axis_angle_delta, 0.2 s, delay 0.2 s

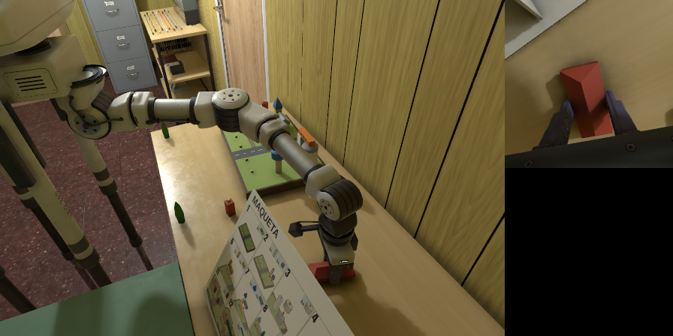R 761 -390 23, 0 0 -100, 6 100 0, 43. Base. Camera 557 -801 686, 8 78 -62, 98 -16 -8

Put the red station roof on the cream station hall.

position: -4.8 7.8 2.3; rotation: -0.01 0.01 1.00 10.9; gripper: 3.4
base: 0.0 0.0 0.0
